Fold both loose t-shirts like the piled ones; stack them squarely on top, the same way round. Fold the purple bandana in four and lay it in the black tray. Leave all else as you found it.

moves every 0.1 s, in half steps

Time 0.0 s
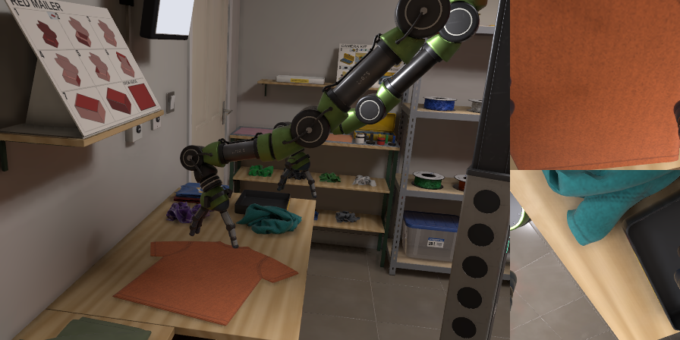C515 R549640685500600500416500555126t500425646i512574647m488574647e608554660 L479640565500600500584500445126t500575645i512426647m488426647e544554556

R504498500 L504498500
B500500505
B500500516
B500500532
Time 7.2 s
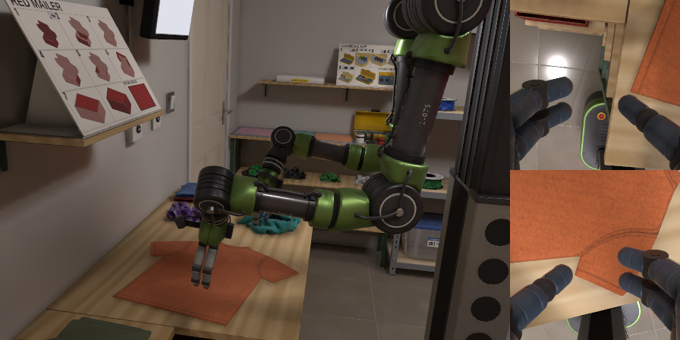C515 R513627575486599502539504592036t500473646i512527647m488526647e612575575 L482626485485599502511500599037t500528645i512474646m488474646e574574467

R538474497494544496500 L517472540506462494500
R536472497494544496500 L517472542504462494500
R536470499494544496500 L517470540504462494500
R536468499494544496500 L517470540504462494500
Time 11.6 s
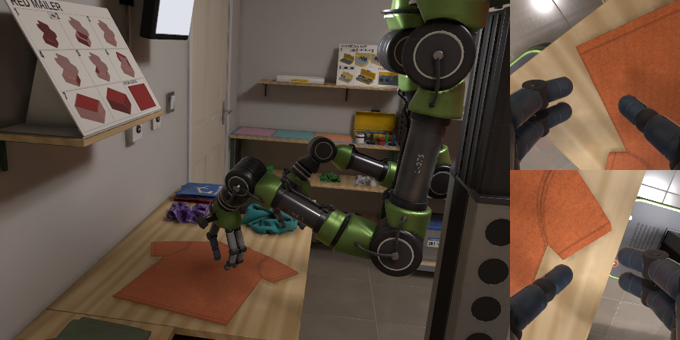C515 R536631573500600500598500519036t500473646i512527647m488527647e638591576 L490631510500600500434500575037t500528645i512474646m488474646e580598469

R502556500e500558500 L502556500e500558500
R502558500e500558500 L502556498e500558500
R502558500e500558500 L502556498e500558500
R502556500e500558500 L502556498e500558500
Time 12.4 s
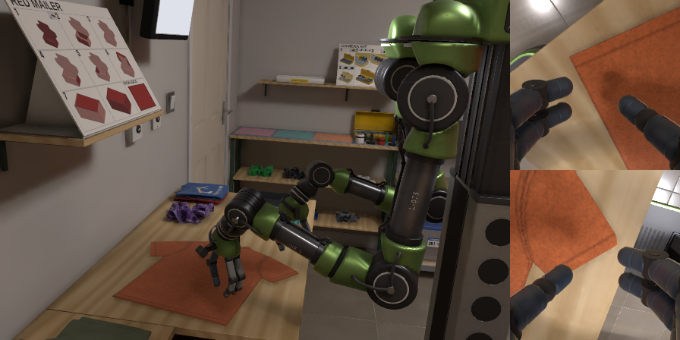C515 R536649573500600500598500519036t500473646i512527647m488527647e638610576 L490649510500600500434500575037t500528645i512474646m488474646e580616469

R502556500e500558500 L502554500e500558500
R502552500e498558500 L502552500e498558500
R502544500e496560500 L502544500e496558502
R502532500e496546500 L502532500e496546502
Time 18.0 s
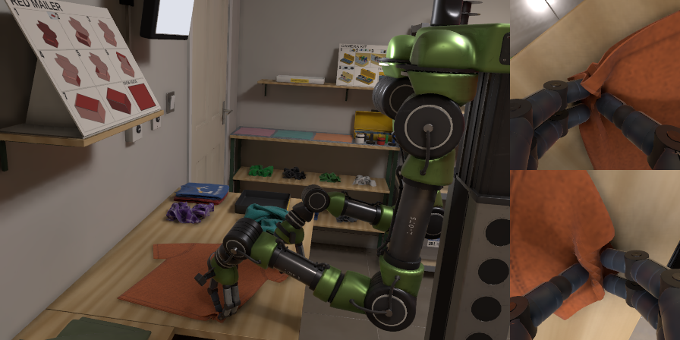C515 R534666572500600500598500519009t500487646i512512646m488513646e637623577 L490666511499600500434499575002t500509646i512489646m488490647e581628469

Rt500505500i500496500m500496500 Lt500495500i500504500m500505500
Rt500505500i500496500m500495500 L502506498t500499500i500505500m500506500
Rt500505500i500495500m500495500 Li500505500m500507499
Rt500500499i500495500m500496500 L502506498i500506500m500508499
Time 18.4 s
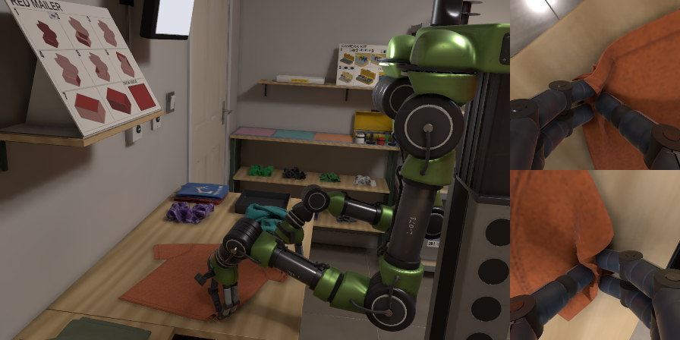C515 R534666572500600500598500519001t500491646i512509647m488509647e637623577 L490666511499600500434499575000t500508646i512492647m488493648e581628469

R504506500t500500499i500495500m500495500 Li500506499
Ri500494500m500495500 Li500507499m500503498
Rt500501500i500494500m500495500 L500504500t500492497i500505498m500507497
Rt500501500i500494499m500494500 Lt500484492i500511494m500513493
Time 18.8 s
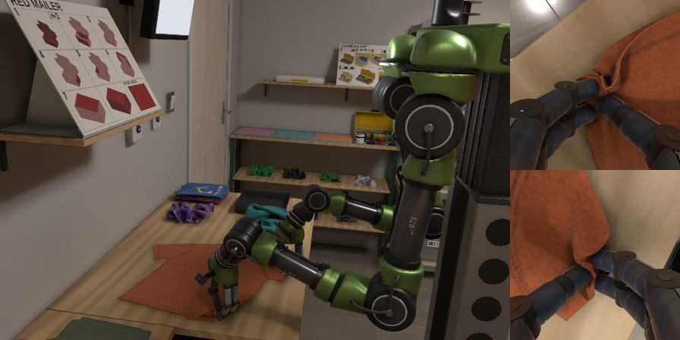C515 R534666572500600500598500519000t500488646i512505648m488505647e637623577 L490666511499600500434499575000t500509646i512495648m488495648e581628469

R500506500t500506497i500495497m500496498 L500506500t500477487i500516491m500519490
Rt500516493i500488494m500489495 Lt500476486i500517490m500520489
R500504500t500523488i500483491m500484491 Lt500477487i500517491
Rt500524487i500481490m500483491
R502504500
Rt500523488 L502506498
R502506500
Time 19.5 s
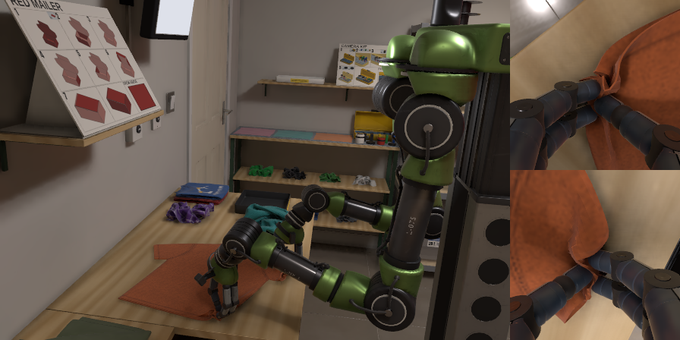C515 R534666572500600500598500519000t500490645i512503647m488503646e637623577 L490666511499600500434499575000t500508645i512496646m488496647e581628469

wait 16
R500500500
R498494500 L502502498
R496484500 L502500498498498498500
R494474500500502500500 L500496498
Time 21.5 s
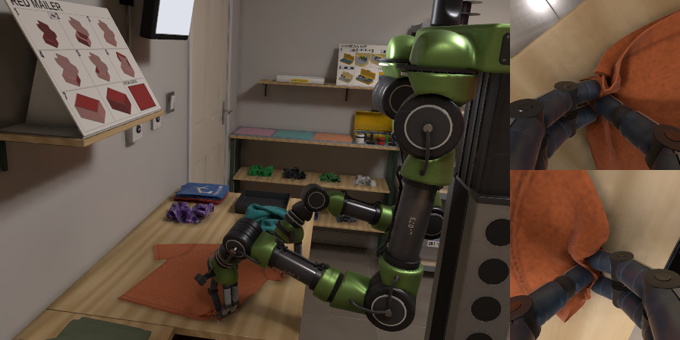C515 R534665572500600500598500519000t500490645i512503647m488503646e636623577 L490666511500600500434500575000t500508645i512496646m488496647e581629469

R490464502 L500492498
R486458504 L498488498500496498500
R484456504500502500500 L498486498
R480456505 L496486500500494500500
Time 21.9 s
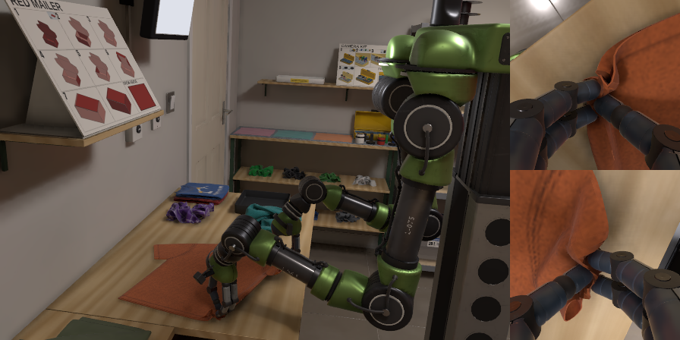C515 R531659572500600500598500518000t500490645i512503647m488503646e633624576 L489664511501600500433501574000t500508645i512496646m488496647e580628469

R476458505500502500500 L496488500
R472462507500504500500 L494488500500494500500
R468464507 L494488500500494500500
R466468509 L492488502500494500500
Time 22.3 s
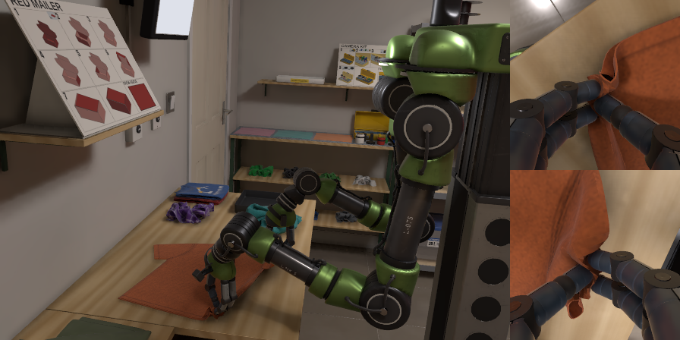C515 R527653574500600500599500517000t500490645i512503647m488503646e626626576 L488663511501600500430501572000t500507645i512496646m488496647e579628470

R464470509500502500500 L492490502500494500500
R462472509 L492490502500494500500
R462474511500504500500 L492492502
R460476511 L492492502500494500500
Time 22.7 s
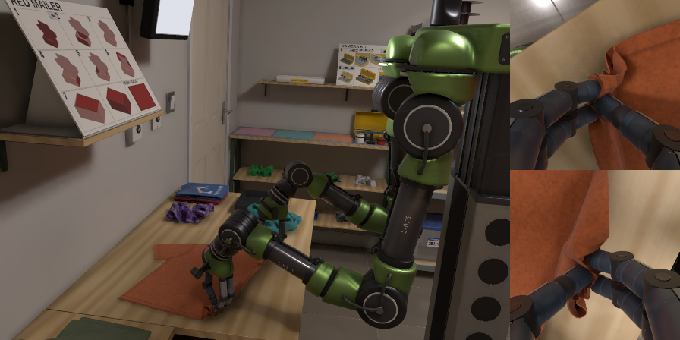C515 R520649575500600500599500515000t500490645i512503647m488503646e618628576 L487661511501600500428501570000t500507645i512496646m488496647e577628470

R460478513 L492492502
R458480513500502500500 L490492502500494500500
R458482513500502500500 L490494502500494500500
R458486513500504500500 L490494502500494502500
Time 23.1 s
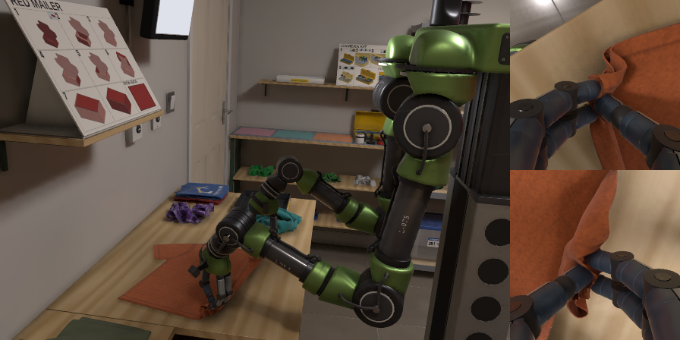C515 R513646577500600500599500514000t500490645i512503647m488503646e609629576 L485660511501600500426501567000t500507645i512496646m488496647e575628471

R456490513 L490496502500494502500
R456492513500504500500 L490498502500494502500
R456498513500504500500 L490498504500494500500
R456502513500504502500 L490500504500494500500
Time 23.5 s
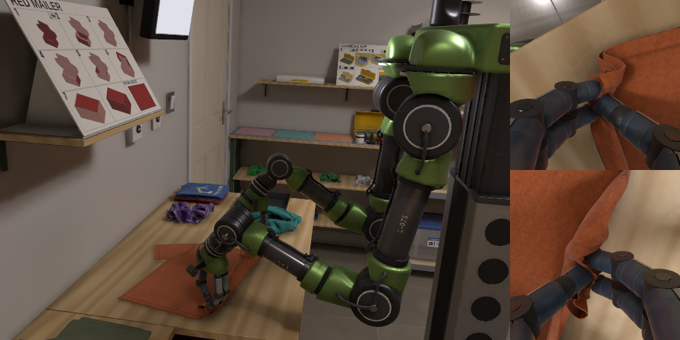C515 R506645579501600500599499512000t500490645i512503647m488503646e601629576 L483660512501600500424501565000t500507645i512496646m488496647e574628472

R456506513500504502500 L488500504500494500500
R456510513500504502500 L488502502500494500500
R458512513500504500500 L488502502500494500500
R458516513500504500500 L490502502
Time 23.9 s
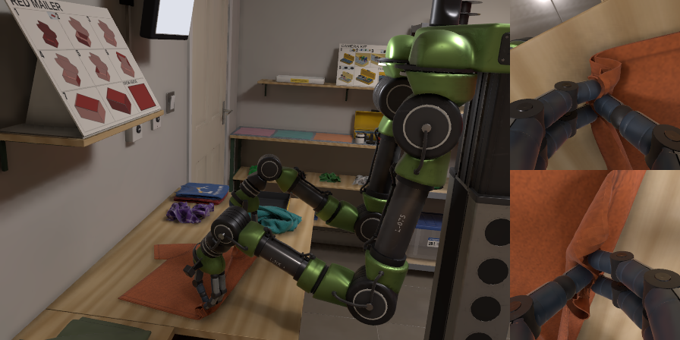C515 R499647581501600499600499510000t500490645i512503647m488503646e595628577 L481661512501600500422501562000t500507645i512496646m488496647e572627472

R460518513500506500500 L490502504500496500500
R460520513 L490502504500496500500
R462522511502504502500 L490502504500494500500
R462524511502504502500 L490502504
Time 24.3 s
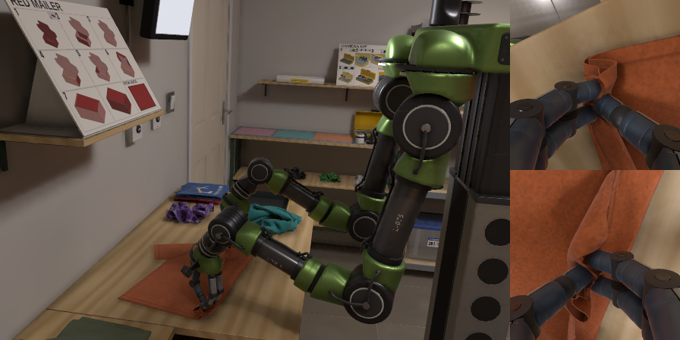C515 R493650583501600499600499507000t500490645i512503647m488503646e590628577 L479661513501600500421501561000t500507645i512496646m488496647e571627473

R462524511 L490502504500494502500
R462526511500504502500 L490504502
R466528511 L492506502500494500500
R466530509500504500500 L492506502
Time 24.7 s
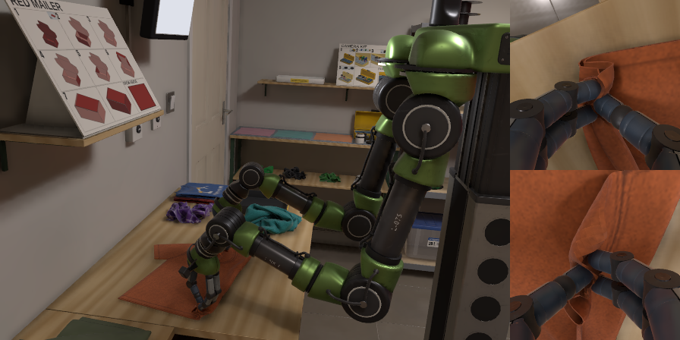C515 R486655585500600500600500505000t500490645i512503647m488503646e586627578 L477662513501600500419501558000t500507645i512496646m488496647e570627473

R470534509 L492506502500496500500
R472536509 L494508502500496500500
R476534507500502502500 L496508502
R480530505 L496508502
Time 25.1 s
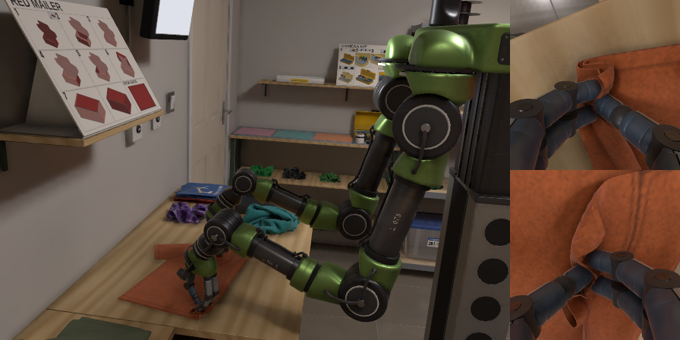C515 R482660587501600500600499504000t500490645i512503647m488503646e582626578 L476663514501600500418501557000t500507645i512496646m488496647e569627474

R486526504 L498506502500498502500
R490520504 L498504502
hold
L500500500500498500500
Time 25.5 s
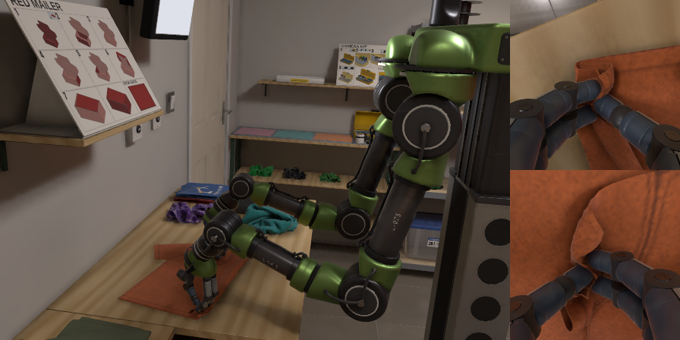C515 R480663587500600500600500504000t500490645i512503647m488503646e581626579 L475664514500600500417500556000t500507645i512496646m488496647e569627474

hold
hold
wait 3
R506498498
R510498498500498500500
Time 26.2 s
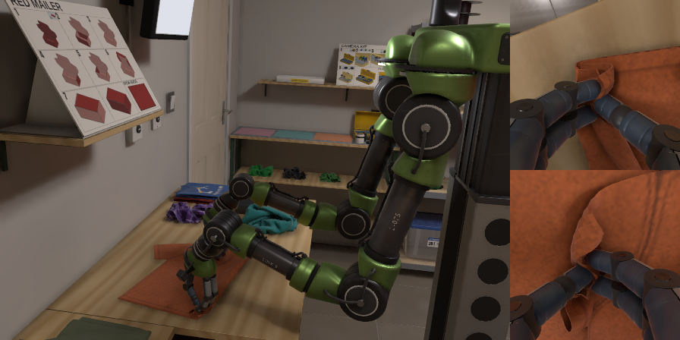C515 R480663587500600500600500504000t500490645i512503647m488503646e582626579 L475664514501600500417501555000t500507645i512496646m488496647e568627474

R514496498
R516496496
R520496497500496500500
R520494497
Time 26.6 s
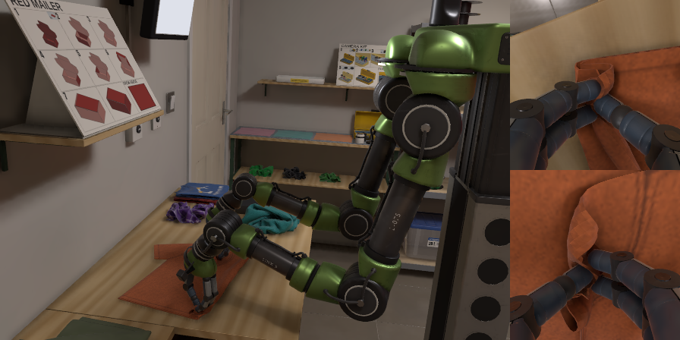C515 R482663587500600500600500505000t500490645i512503647m488503646e583627578 L475664514501600500417501555000t500507645i512496646m488496647e568627474

R520494497500496500500
R520494497
R522494497500496500500
R520494497
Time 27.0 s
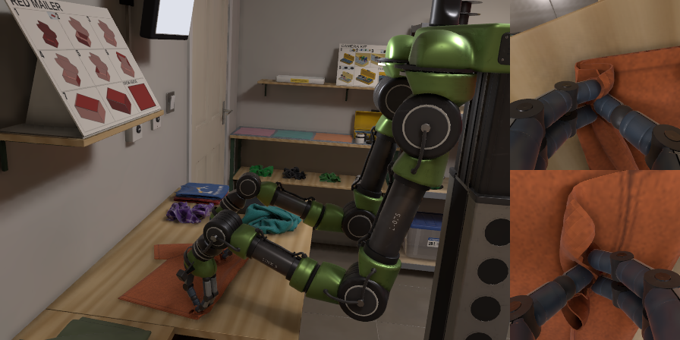C515 R485662586500600500600500507000t500490645i512503647m488503646e586627578 L475664514501600500417501555000t500507645i512496646m488496647e568627474

R518494496500496500500
R514496496
R512496498
R508498498
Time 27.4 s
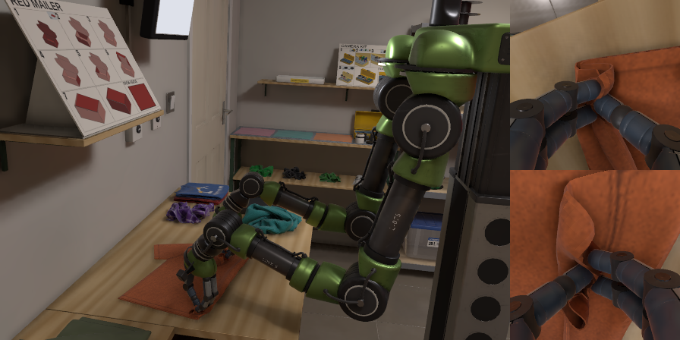C515 R487662586500600500600500509000t500490645i512503647m488503646e588627578 L475664514501600500417501555000t500507645i512496646m488496647e568627474

hold
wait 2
R504494498
R508488498502498500500
R512478496 L502498500500502500500
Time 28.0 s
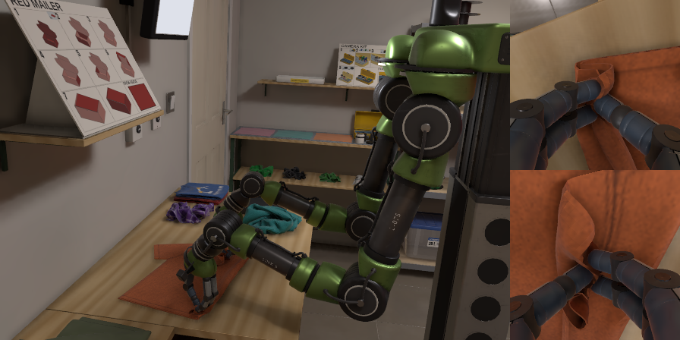C515 R488661586500600500600500509000t500490645i512503647m488503646e589628578 L475664514501600500417501555000t500507645i512496646m488496647e568627474

R518470494502496500500 L504498500500502498500
R522464491500496500500
R528460489500494500500 L504496498498502496500
R532458487500494500500 L504496498498502496500
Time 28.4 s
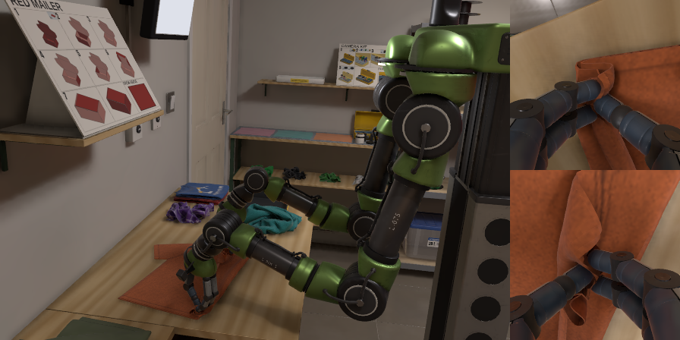C515 R491656585500600501599500511000t500490645i512503647m488502646e590628578 L476664514502600499417502556000t500507645i512496646m488496647e568627474

R536458487500494500500 L504494498498502494500
R540464485500494500500 L504496498498502494500
R544468485500492498500 L504494498498502494500
R548476483500492498500 L506496498498502492500
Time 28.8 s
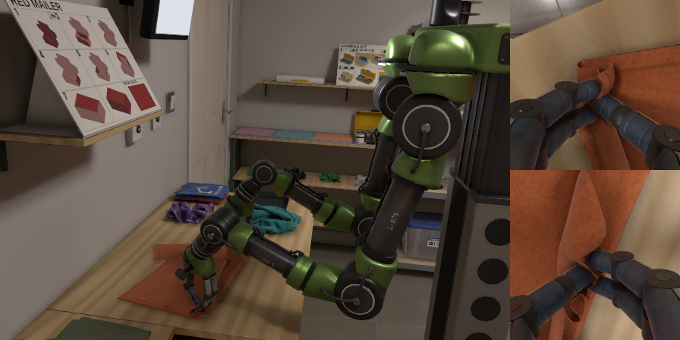C515 R497650583500600501599500514000t500490645i512503647m488502646e594628577 L476663514505600498418505557000t500507645i512496646m488496647e566626475

R551484481500492498500 L506494498498502492500
R553490481498492498500 L506494498498502492500
R553494481498492496500 L506494498496502494500
R553496481498492494500 L506494498496502494500
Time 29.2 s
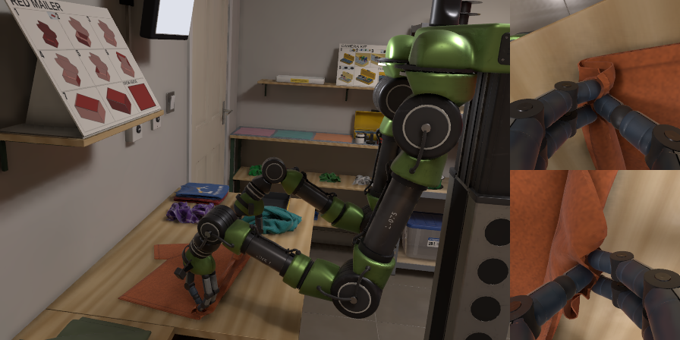C515 R505648580501600500598499519000t500490645i512503647m488502646e600629576 L477663514509600497419509558000t500507645i512496646m488496647e565626475

R551496481498492494500 L506494498496502492500
R542496485496494490500 L504494498496502486500
R530494489492496484500 L502494500494500482500
R502494498491500476500 L498494500493500478500
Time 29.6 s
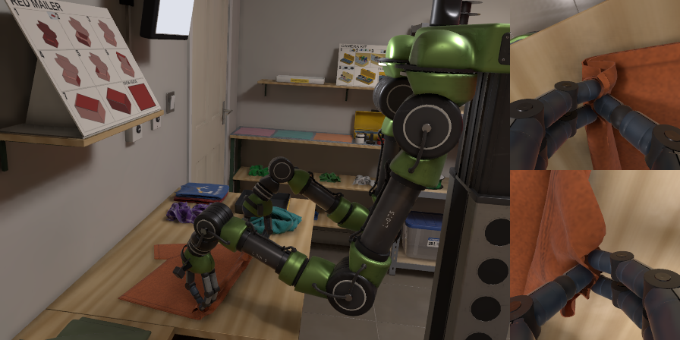C515 R512648577506600499597495522000t500490645i512503647m488502646e603629576 L478662513515599495420516558000t500507645i512496646m488496647e562625476

R476494507489502472500 L496496502491500476500
R458494513489504470500 L494498502491500476500
R450496515491504468500 L494498502491500478500
R448500517491506468500 L494496502491500478500
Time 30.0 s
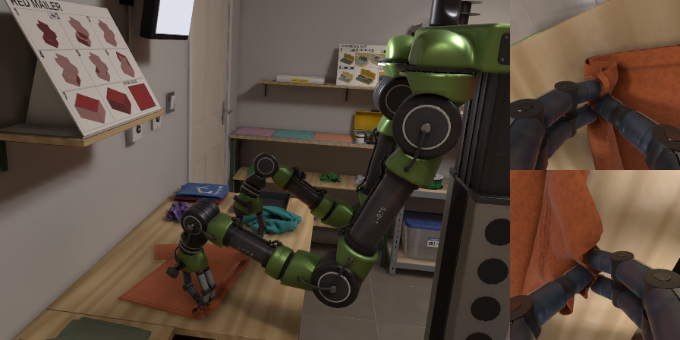C515 R507647578522597493596480522000t500490645i512503647m488502646e589628578 L477662514528595490423529557000t500507645i512496646m488496647e554622479

R448504517491506470500 L494496502491500478500
R450512517491506472500 L494498504493500478500
R452518515493504474500 L494500504493500478500
R454526515493504476500 L492500504493500478500
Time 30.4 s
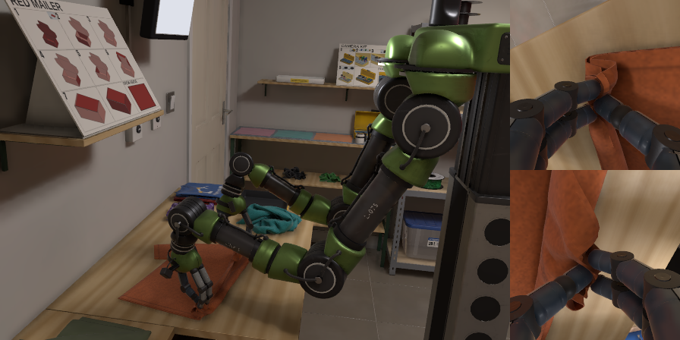C515 R499649581537592487592466520000t500490645i512503647m488502646e574624580 L476661514539591486427540556000t500507645i512496646m488496647e547618482

R458530513495504478500 L492498502493500480500
R462534513495504478500 L492498502494500482500
R464536513495502480500 L494500502494500484500
R468536511496502484500 L494500502494500486500
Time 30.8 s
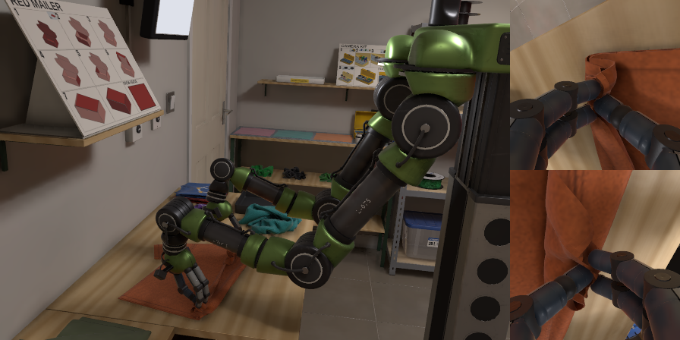C515 R493654583549586483587455520000t500490645i512503647m488503646e564620583 L475661515549585482432550554000t500507645i512496646m488496647e540615485

R474534509496502488500 L496502502496500490500
R482530508498502492500 L496500502496500492500
R488522504498502494500
R494512502
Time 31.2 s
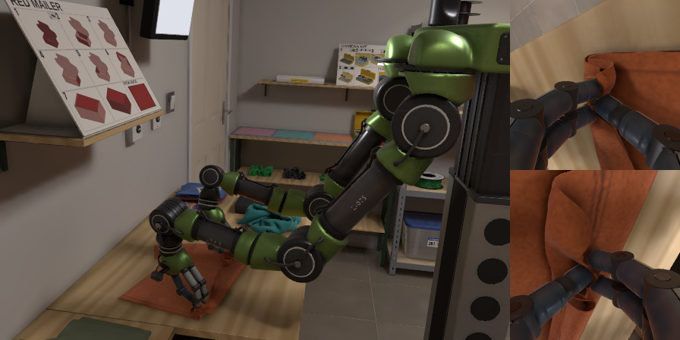C515 R489659584554582481584450520000t500490645i512503647m488503646e558617584 L474662515553582480435555553000t500507645i512496646m488496647e537612486

hold
R500502500 L502500498
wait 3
R500498500
R498500502500500502500
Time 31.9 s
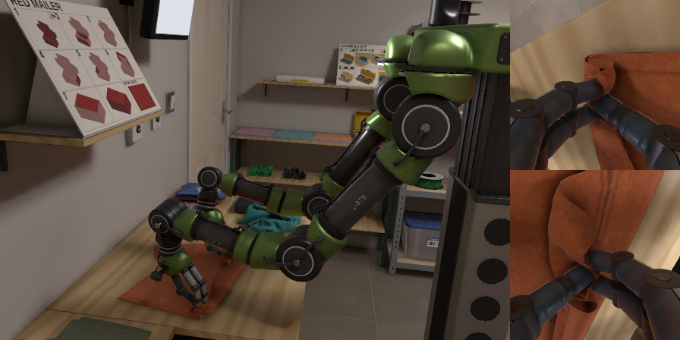C515 R488660585554582481584449520000t500490645i512503647m488503646e558616584 L474662515554582480435555553000t500507645i512496646m488496647e536612486

R494500502 L500500500
R490500504502500504500 L500500500502500502500
R486500506502500504500 L498500500
R484500506502500506500 L498500500502500504500
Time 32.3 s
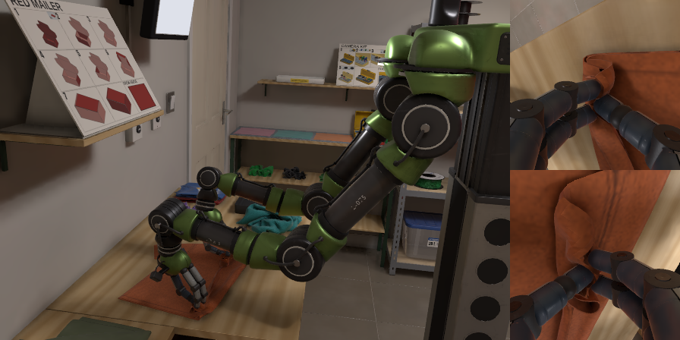C515 R487661585553583481585450519000t500490645i512503647m488503646e557616584 L474662515553582481435554553000t500507645i512496646m488496647e536612486

R484502506502500506500
R486502506502500506500
R490502504 L500498500502500502500
R492500504
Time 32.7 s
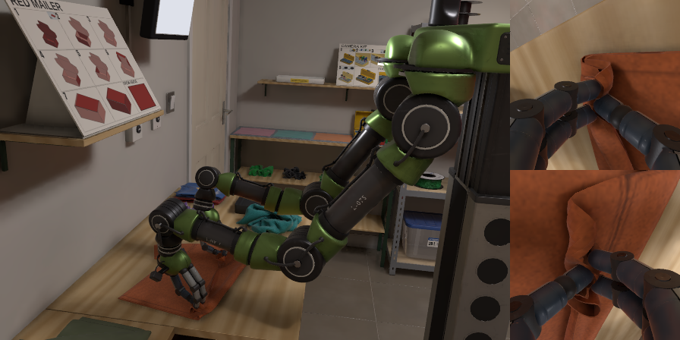C515 R484661586551584482586452519000t500490645i512503647m488503646e556615585 L473662515552583481434553553000t500507645i512496646m488496647e537612486

hold
R498498500500500502500
hold
hold
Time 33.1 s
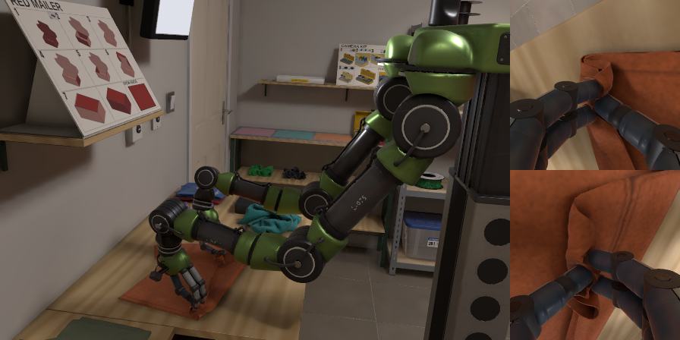C515 R483661586550585482586453519000t500490645i512503647m488503646e555615585 L473662515552584482434553554000t500507645i512496646m488496647e537612486

hold
R502500500502500502500t500519490i500485492m500487493 L502500500500500504500t500481490i500514493m500516492
R500500500502500504500t500507495i500498496m500499497 L500500500502500506500t500494495i500502497m500503496
R498500500504500508500t500493499i500512499m500513500 L500498500504500510500t500509499i500488500m500488499
R498500500504500512500t500487501i500517500m500518501 L498498500504500514500t500515501i500483501m500483500
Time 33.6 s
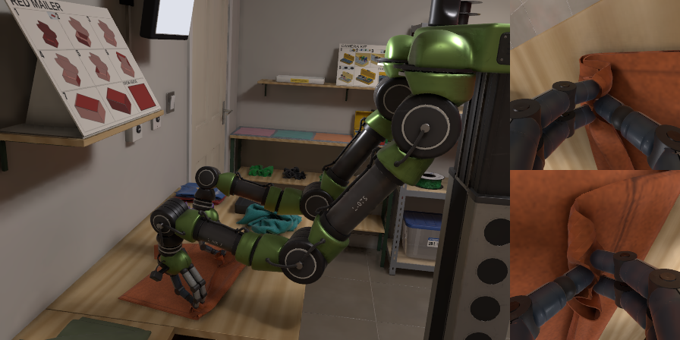C515 R483661587548586483587455518000t500490643i512506645m488506645e556616584 L473662515550585482433551554000t500508644i512494645m488493646e538613485

R494500502506500516500t500485502i500518501m500518501 L496498500506500518500t500517502i500483501m500483501
R492500504506500518500t500492502i500510501m500510501 L494500500505498520500t500509501i500491500m500490500
R490500504508500518500i500503500m500503500 L492498500507498522500i500497500m500497500
R488500504507500520500 L492500500507498522500t500499500
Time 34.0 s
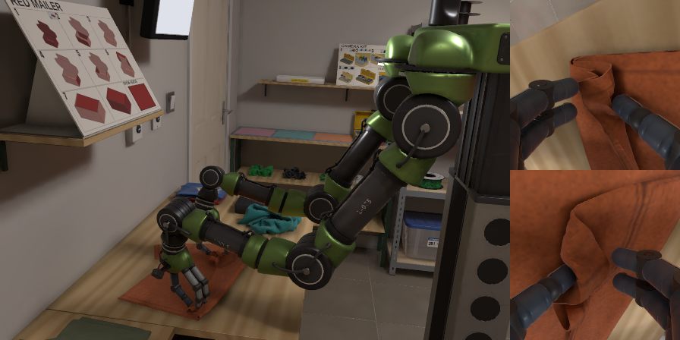C515 R481662587541590485591462517028t500477646i512522646m488522647e559617584 L471662515541590485428542555028t500523645i512479646m488478646e542616484

R486500506509500520500t500501500 L490500500507500522500
R482500508509502522500 L490500500507500522500
R482502510509502522500 L486500502507500522500
R478502509507502522500 L486500502507498522500
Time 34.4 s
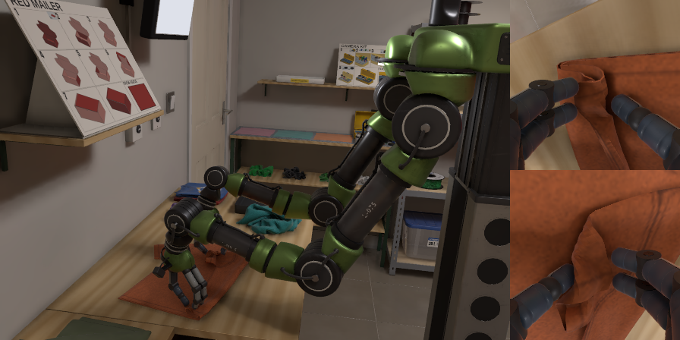C515 R478662588530595490595472515027t500478646i512521646m488522647e563619583 L469663516530595489423530556027t500522646i512479647m488479646e546618482

R476502511507502522500 L484502502507498522500
R474502513509504522500 L482500502507498522500
R474502515509504522500 L480500499507498522500
R472500515509504520500 L478498501507498520500
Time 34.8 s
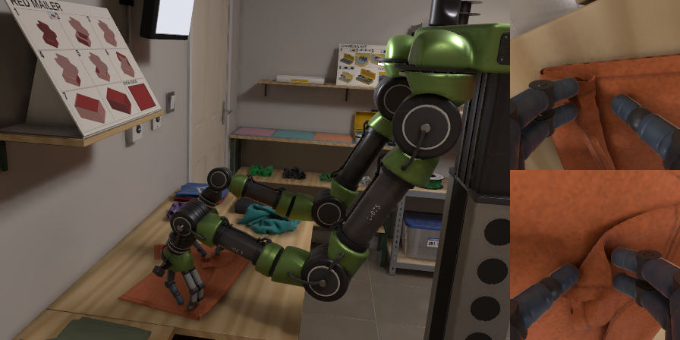C515 R474663591518598494598482512027t500478646i512521646m488522647e565620582 L466663516518598493420519556027t500522646i512479647m488479646e550620481

R470498515508504518500 L478498501507498520500
R468498515508506518500 L478498503506498518500
R468500515506506516500 L478500503506498516500
R468500513506506516500 L478500505506498514500
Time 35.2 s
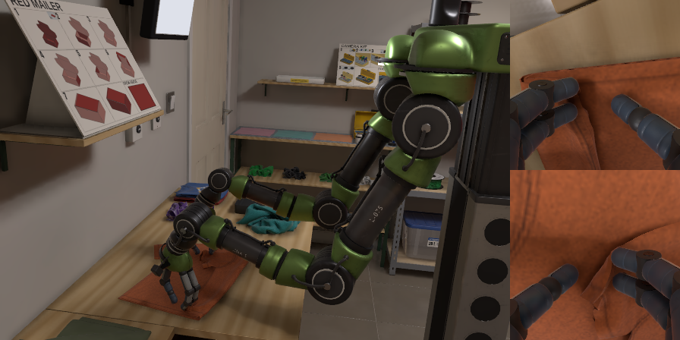C515 R468663593509600497599492509027t500478646i512521646m488522647e565620582 L462663517508600496418509556027t500522646i512479647m488479646e552621480

R468500513506504514500 L478500505506500514500
R468498513506504512500 L478498505504500512500
R468498515504504510500 L476498505504500510500
R468496515502504508500 L476496507502498508500
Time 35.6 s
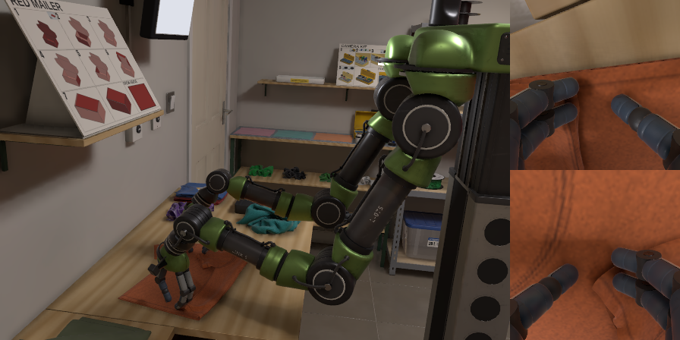C515 R463663595502600500600498507027t500478646i512521646m488522647e564620583 L458663518502600499417502556027t500522646i512479647m488479646e552621480

R468494513 L474494509
R470490513 L474488509
R472482511 L476482509
R474476509 L476476507
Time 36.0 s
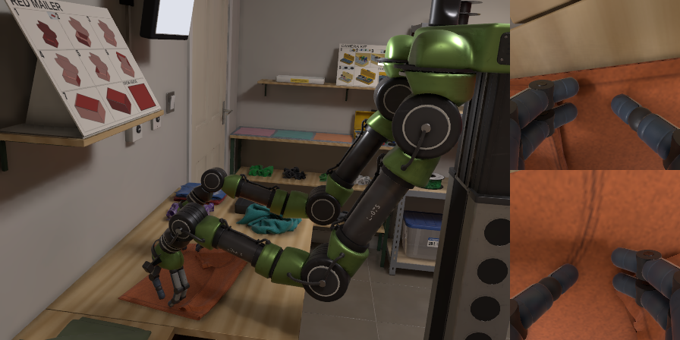C515 R458662598500600500600500506027t500478646i512521646m488522647e560618584 L454662519500600499417500555027t500522646i512479647m488479646e549620481

R478470507 L480470507
R482466508 L482468506
R484466506 L484466506
R486464506 L484464506
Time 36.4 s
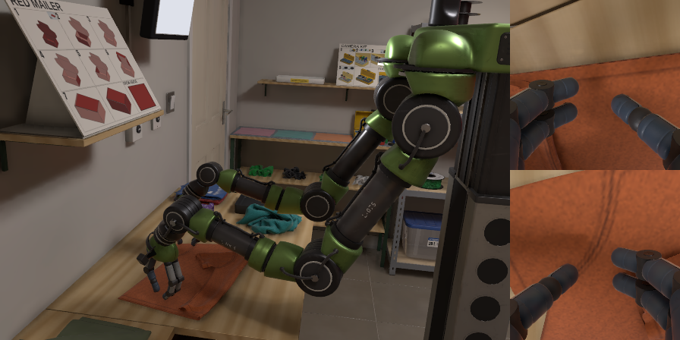C515 R454657599500600500600500506027t500478646i512521646m488522647e556615585 L450657520500600499417500555027t500522646i512479647m488479646e545618482

R488466504 L486466506
R492470504 L488468504
R494474502 L492476504
R496480500 L496482502
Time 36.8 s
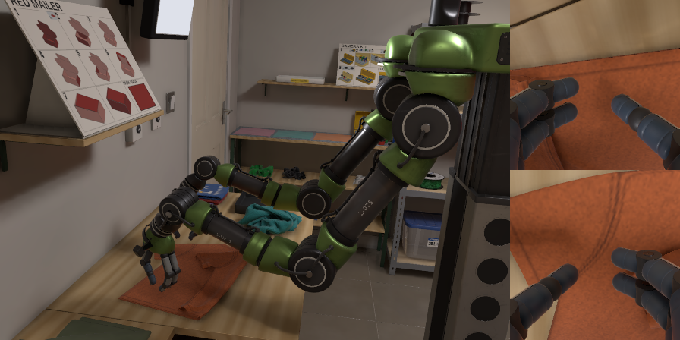C515 R452653600500600500600500506027t500478646i512521646m488522647e554614585 L448653521500600499417500555027t500522646i512479647m488479646e542616483

R498486500 L498488502
L500492500
hold
hold
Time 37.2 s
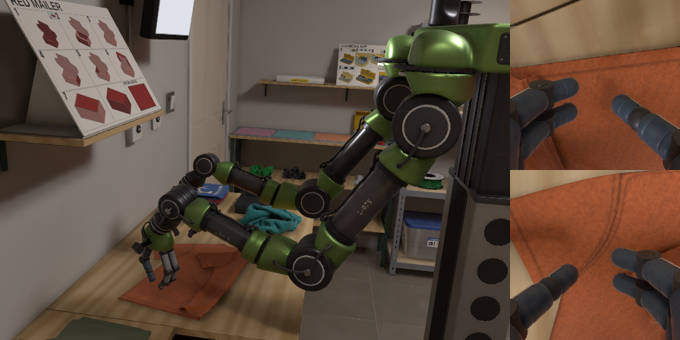C515 R452651600500600500600500506027t500478646i512521646m488522647e553613585 L447651521500600499417500555027t500522646i512479647m488479646e542616483

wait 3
R496498500t500498499i500502500m500502500 L496498502t500502500i500498500m500498500
R492500502502502500500 L490500504
R482500504t500498500 L480500505502500500500
R474504505 L472504509
